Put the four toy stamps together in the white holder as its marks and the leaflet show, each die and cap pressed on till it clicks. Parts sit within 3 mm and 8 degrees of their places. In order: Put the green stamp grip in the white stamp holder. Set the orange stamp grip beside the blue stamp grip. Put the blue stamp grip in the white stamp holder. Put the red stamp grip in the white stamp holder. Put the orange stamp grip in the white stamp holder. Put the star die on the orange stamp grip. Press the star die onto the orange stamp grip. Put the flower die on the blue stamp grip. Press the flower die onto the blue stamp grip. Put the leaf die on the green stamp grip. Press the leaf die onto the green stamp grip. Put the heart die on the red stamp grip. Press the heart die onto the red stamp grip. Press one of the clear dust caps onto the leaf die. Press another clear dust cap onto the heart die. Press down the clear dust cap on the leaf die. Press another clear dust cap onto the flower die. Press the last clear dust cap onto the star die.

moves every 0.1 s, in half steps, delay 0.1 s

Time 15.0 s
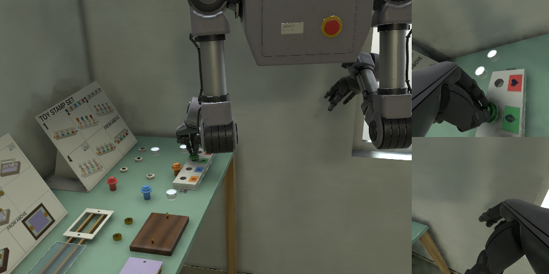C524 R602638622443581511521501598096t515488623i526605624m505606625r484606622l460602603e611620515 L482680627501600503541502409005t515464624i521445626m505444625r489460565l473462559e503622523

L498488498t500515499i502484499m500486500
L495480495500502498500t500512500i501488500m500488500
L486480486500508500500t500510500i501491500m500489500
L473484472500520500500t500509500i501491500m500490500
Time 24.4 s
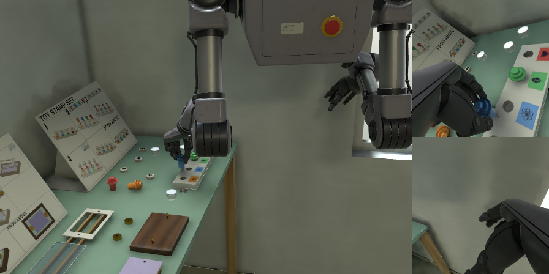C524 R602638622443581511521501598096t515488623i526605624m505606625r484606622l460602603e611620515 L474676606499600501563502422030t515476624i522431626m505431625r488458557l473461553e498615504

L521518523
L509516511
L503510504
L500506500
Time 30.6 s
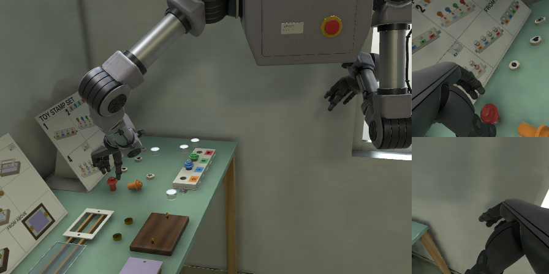C524 R601638622443581511521501598096t515488623i526605624m505606625r484606622l460602603e611620515 L414680589499600501572502430053t515487625i524419626m505419626r489460566l473462559e439585505

L500528500t500495500i500505500m500506500
L500514500t500495500i499506500m500506500
Lt500495500i499506500m500506500
L500500500t500495500i499506500m500506500
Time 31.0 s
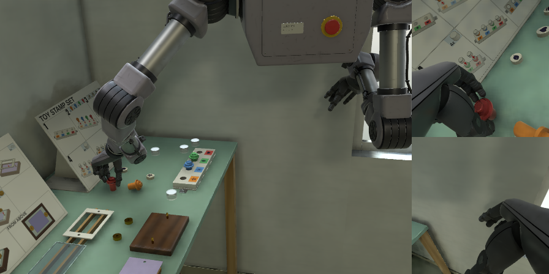C524 R602638622443581511521501598096t515488623i526605624m505606625r484606622l460602603e611620515 L414686589499600501576501435040t515481625i523426626m505427626r489460566l473462559e444592506

Lt500494499i499507499m500506499
Lt500499499i499507499m500501499
L500496500t501494499i500503500m500503499
L500476500t501486497i500504499m500505498r500499498l500500498
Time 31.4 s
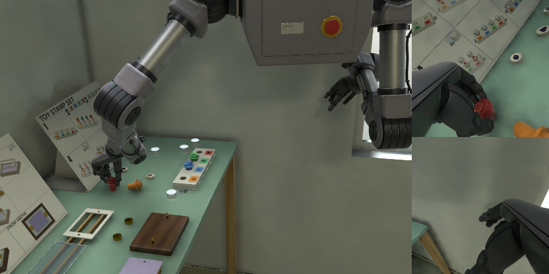C524 R602638622443581511521501598096t515488623i526605624m505606625r484606622l460602603e611620515 L414686589499600501576502435032t515479625i522432626m505432626r489460566l473462559e445592506

L507456505t502484497i500505499r500500497
L529448524500506500500i500506498m500506498r500500497l500500497
L557454543500510500500t501486497i499507498m500507498r500500497
L581472559500514500500t501485497r500500497l500500498
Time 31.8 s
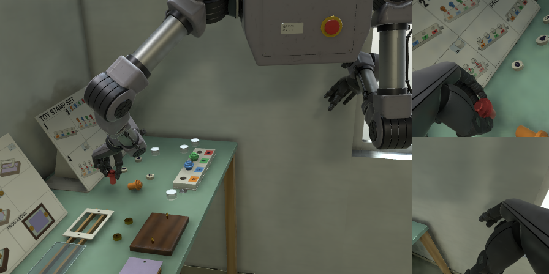C524 R601638622443581511521501598096t515488623i526605624m505606625r484606622l460602603e611620515 L416679591499600501575502434030t515477624i522432626m505432625r489460563l473462557e440587505

L589490564500516500500r500500497l500500498
L591500566500518500500r500499497l500500498
L588500568500520500500
L588498568500520498500r500499498l500499498
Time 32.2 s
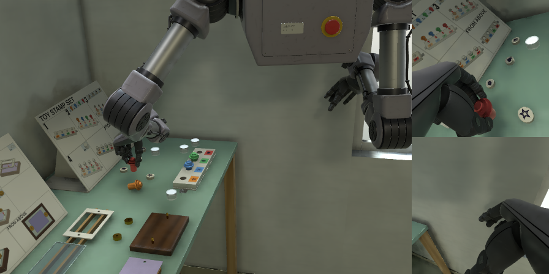C524 R602638622443581511521501598096t515488623i526605624m505606625r484606622l460602603e611620515 L433676603499600501567502426030t515477624i522432625m505432625r489460559l473462554e451600507

L591498566500520498500
L591500566500522500500r500499498l500499498
L590500568500522500500
L589500566500520500500
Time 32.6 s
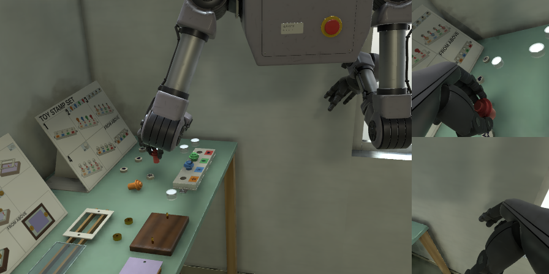C524 R602638622443581511521501598096t515488623i526605624m505606625r484606622l460602603e611620515 L452676617499600502555502417030t515477624i522432625m505432625r488458557l473461552e471614516

L587500565500520500500r500499499l500499499
L587500563500520500500
L589500566500518498500
L583502561500516498500
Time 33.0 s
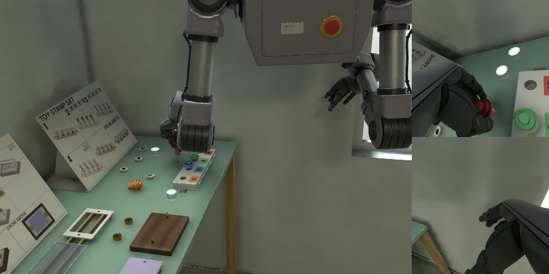C524 R602638622443581511521501598096t515488623i526605624m505606625r484606622l460602603e611620515 L470676631499600501543502410030t515477624i522432625m505432625r488457555l472460551e490622528

L574504554500512500500
L556510539500508500500
L535518527500506500500
L513518512i499508498m500508497l500499500
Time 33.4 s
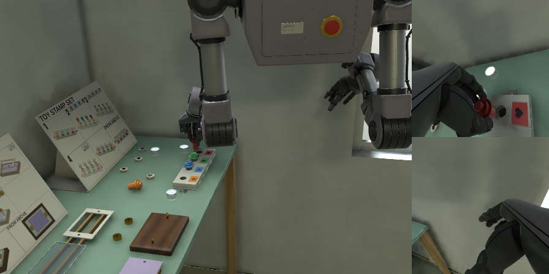C524 R602638622443581511521501598096t515488623i526605624m505606625r484606622l460602603e611620515 L485677643500600501535501406030t515477624i522432625m505432625r488457555l472460551e505624539

L504512502
hold
Lt502484496m500507498
hold
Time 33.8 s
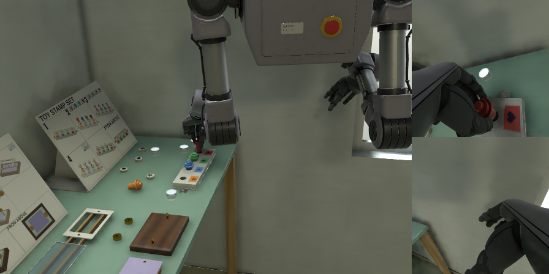C524 R602638622443581511521501598096t515488623i526605624m505606625r484606622l460602603e611620515 L487679644500600501533501406030t515477625i522432625m505432625r488457555l472459551e506624540

hold
L500502500
L500504500
L500506500
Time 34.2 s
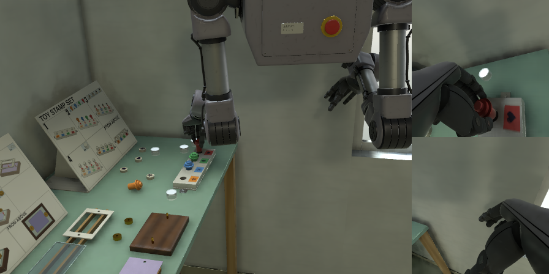C524 R602638622443581511521501598096t515488623i526605624m505606625r484606622l460602603e611620515 L487679644500600501533501406030t515477624i522432625m505432625r488457555l472459551e506624540

L500506500
hold
L500504500
L500504500
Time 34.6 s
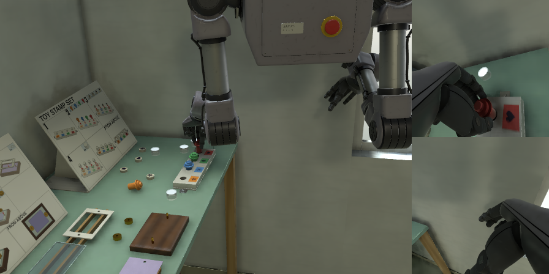C524 R602638622443581511521501598096t515488623i526605624m505606625r484606622l460602603e611620515 L487680644500600501533501406030t515477624i522432625m505432625r488457555l472459551e506624540

L500504500
L500506500
L500508500
L500510500
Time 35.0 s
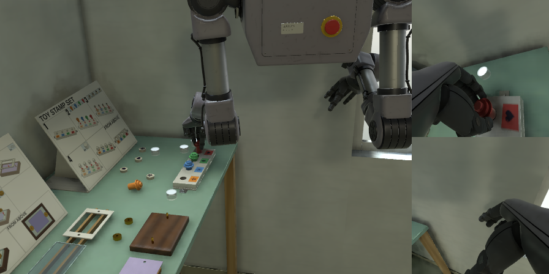C524 R602638622443581511521501598096t515488623i526605624m505606625r484606622l460602603e611620515 L487681644500600501533501406030t515477624i522432625m505432625r488457555l472459551e506624540

L500512500
L500512500
L500512498
L502510500
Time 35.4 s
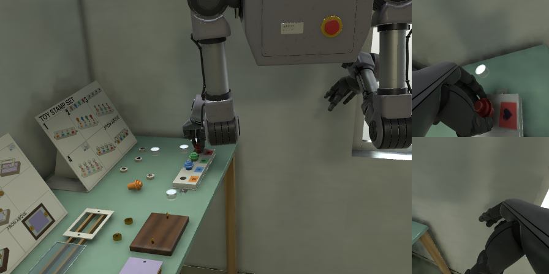C524 R602638622443581511521501598096t515488623i526605624m505606625r484606622l460602603e611620515 L487684644500600501533501406030t515477624i522432625m505432625r488457555l472459551e506624541

hold
hold
hold
hold
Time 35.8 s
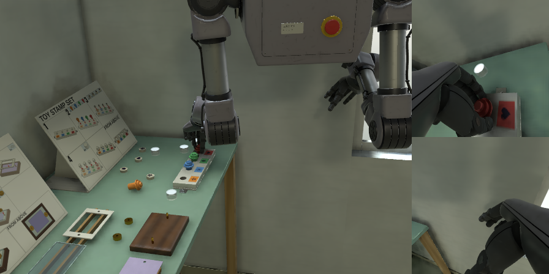C524 R602638622443581511521501598096t515488623i526605624m505606625r484606622l460602603e611620515 L487685644500600501533501406030t515477624i522432625m505432625r488457555l472459551e506624541

Lt501492499i500504499m500504499
L500500500500498500500t500499500i500501500m500501500
Lt500501500i500499500m500499500
hold
Lt500500499i500499500m500499500
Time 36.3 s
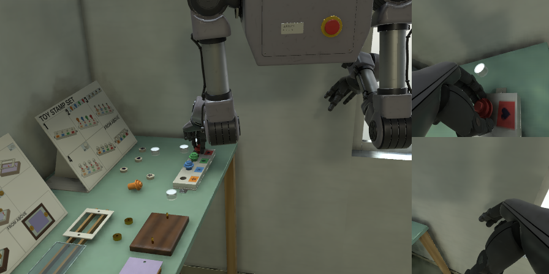C524 R602638622443581511521501598096t515488623i526605624m505606625r484606622l460602603e611620515 L487685644500600501534501406033t515479625i522431626m505430626r488457555l472459551e506624541

L500498500t500501500i500499500m500499500
L500486500t500504500i500495500m500495500
L500472500t500507500i501492500m500491500r500502504l500502504
L498454500t500508500i501490500m500490500r500503506l501503505
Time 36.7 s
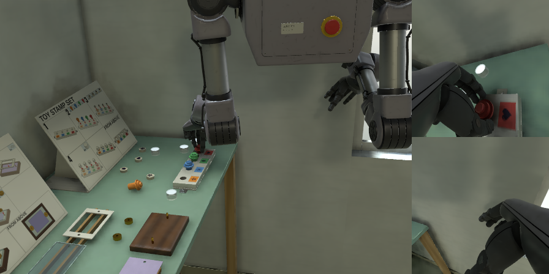C524 R602638622443581511521501598096t515488623i526605624m505606625r484606622l460602603e611620515 L487683644500600501534501406039t515481624i523427626m505427626r488457555l472460551e506624541

L498438500r500503507l501502506
L500442500t500502500r500501506l500501505
L500458500r500500504
L500478500500500500500r500499503
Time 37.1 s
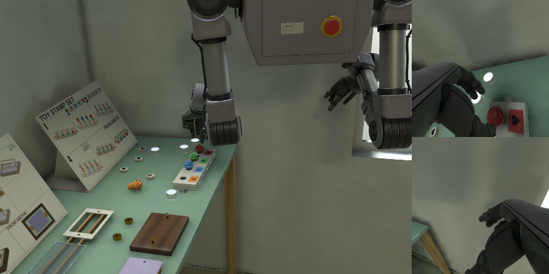C524 R602638622443581511521501598096t515488623i526605624m505606625r484606622l460602603e611620515 L487672644500600502534502406054t514488624i524419626m505419626r489460564l473462558e507624540

Ll500500501
Lr500500501
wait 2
Lt500503501i500497501m500505498
Lt500510501i501489501m500522488
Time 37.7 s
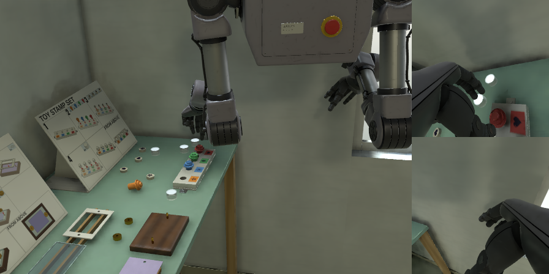C524 R602638622443581511521501598096t515488623i526605624m505606625r484606622l460602603e611620515 L487670644500600502534502406054t514487624i524419626m505419626r489460566l473462559e507624540

Lt501518500i502482500m500534469
Lt501520498i502481498m500530460
Lt500515498m500513467
Lt500508498m500504480
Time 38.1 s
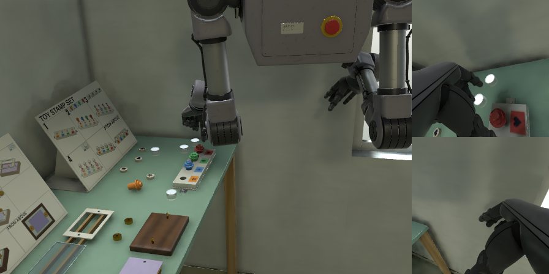C524 R602638622443581511521501598096t515488623i526605624m505606625r484606622l460602603e611620515 L487670644500600502534502406066t515507624i526398625m505455588r489460566l473462559e507624540

hold
Lm500501496
L499500496t500493502i500501501
L484502482500502504500t500489502i499505501
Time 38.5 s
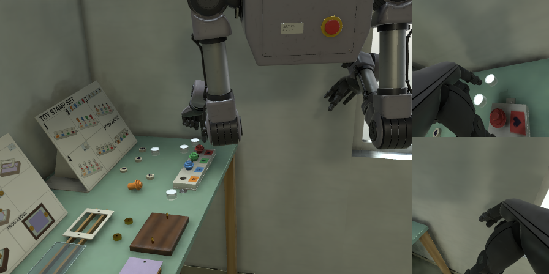C524 R602638622443581511521501598096t515488623i526605624m505606625r484606622l460602603e611620515 L487670644500600502534502406071t515512623i526395625m505457575r489460566l473462559e507624540

L467502462499504508500t500487501i499508501
L445504439500508516500t500488500i499508500
L433506423499510522500t500490500i500505499
L428508418499512526500t500491500i500504498
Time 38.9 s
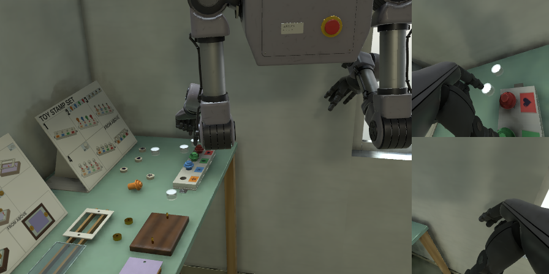C524 R602638622443581511521501598096t515488623i526605624m505606625r484606622l460602603e612620515 L479671635492600502530504405050t515497625i525407627m505457575r489460566l473462559e502624532

L424508416498514528500i500505499
L426508416498516530500t500496500i499507500
L426508414498516532500t500497500i499509500
L426510412498516532500i500504500
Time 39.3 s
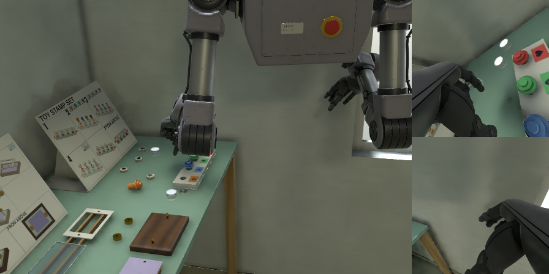C524 R602638622443581511521501598096t515488623i526605624m505606625r484606622l460602603e612620515 L463672617472596502519508402039t515489625i524414626m505457575r489460566l473462559e490619515

L426510414498514532500t500498500i500504500
L424510412498514532500i500504500
L426510416498514530500t500501500i500502500
L431518421499512524500t500494499i499507499m500500498r500500499l500500499
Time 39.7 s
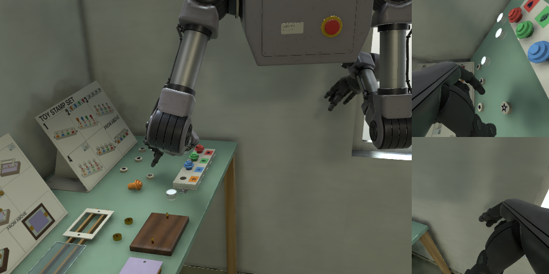C524 R602638622443581511521501598096t515488623i526605624m505606625r484606622l460602603e612620515 L449673601454588504508509401034t515487625i524419626m505457575r489460566l473462559e474607499

L440526432499510520500t500499500i500501500m500500499r500500501l500500501
L459534455500508514500t500496500i500505500r500500499l500500499
L479536477499506510500t500502500i500498500m500500501r500500501l500500501
L495526493i500498500
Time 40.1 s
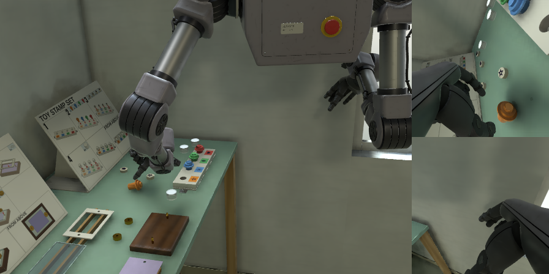C524 R601638622443581511521501598096t515488623i526605624m505606625r484606622l460602603e612620515 L436679587441580508498509400029t515484624i523424626m505457574r489460566l473462559e461596493

hold
hold
Lr500500499
hold
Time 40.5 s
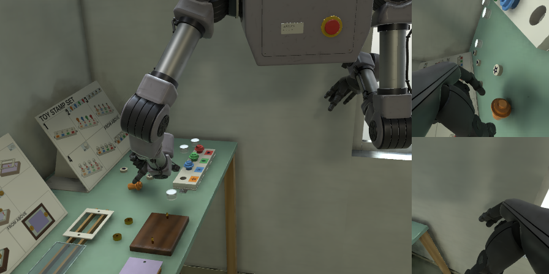C524 R602638622443581511521501598096t515488623i526605624m505606625r484606622l460602603e611620515 L436681587440579508498508400032t515486624i523422626m505457574r489460566l473462560e461597494

Ll500500499
L500502500
L498512500
L498526502
L500532502
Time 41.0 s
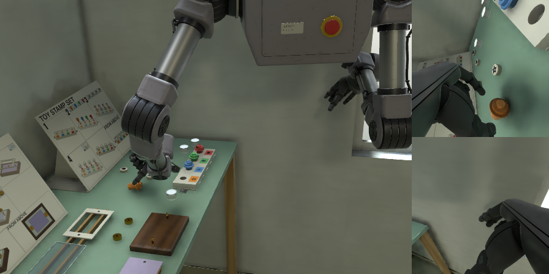C524 R602638622443581511521501598096t515488623i526605624m505606625r484606622l460602603e611620515 L436683587440579508498508400032t515486624i523422626m505457574r489460566l473462559e461597494

L500532500
L500526500
L500518500
L500510500
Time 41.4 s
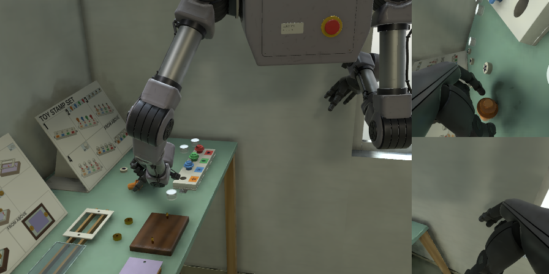C524 R602638622443581511521501598096t515488623i526605624m505606625r484606622l460602603e611620515 L435689587440579508498508400032t515486624i523422626m505457574r489460566l473462559e463601497

L500504500
hold
hold
Lt500497500i500504500
Lt500495500i500505500
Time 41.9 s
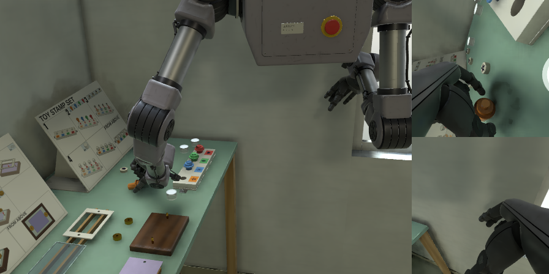C524 R602638622443581511521501598096t515488623i526605624m505606625r484606622l460602603e611620515 L436690587440580508498508400032t515486624i523422626m505457574r489460566l473462559e464601497

Li500505500
Lt500496500i500505500
Lt500496500i500505500
Li500505500
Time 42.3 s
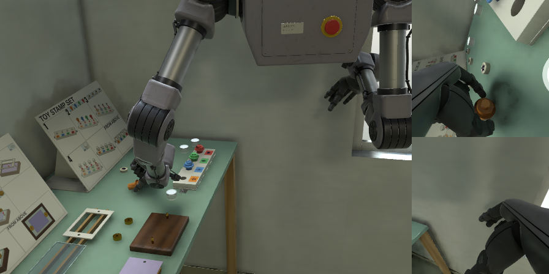C524 R602638622443581511521501598096t515488623i526605624m505606625r484606622l460602603e611620515 L436690587440580508498508400023t515481624i523428626m505457574r489460566l473462559e464601497

Lt500496500i500505500
Lt500499500i500502500
Lt500494499i499506498m500500498r500500499l500500499
Lt501490498i499510497m500500497r500500497l500500497
L500492500t501489498i499511497m500500497
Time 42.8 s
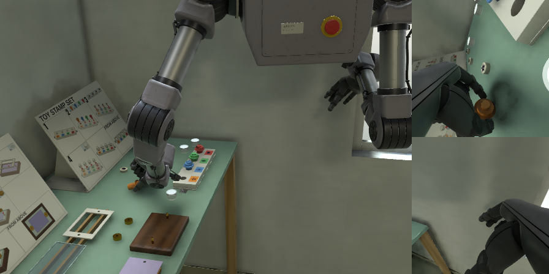C524 R602638622443581511521501598096t515488623i526605624m505606625r484606622l460602603e611620515 L436690587440580508498508400020t515479624i522431626m505457574r489460565l473462559e464601497

L500478500499502496500t501488498m500500497r500500497l500500498
L498472498493508491500i499511497m500500497r500500497l500500498
L496474498486516482500t502488498m500500497l500500498
L494480501481520477500m500500497r500500497l500500498
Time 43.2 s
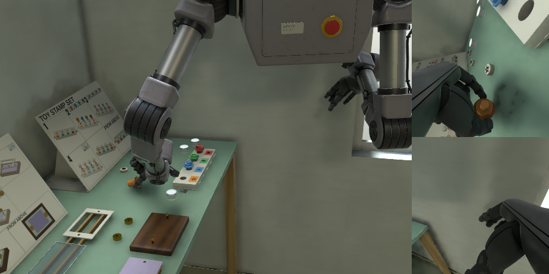C524 R602638622443581511521501598096t515488623i526605624m505606625r484606622l460602603e611620515 L436686587443582508496506400019t514478624i522432625m505457570r489460562l473462556e461599495

L496482503479520475500
L498484504479520475500m500500497r500499497l500499498
L498488500481520475500
L496488500481520475500m500500497r500499498l500499498
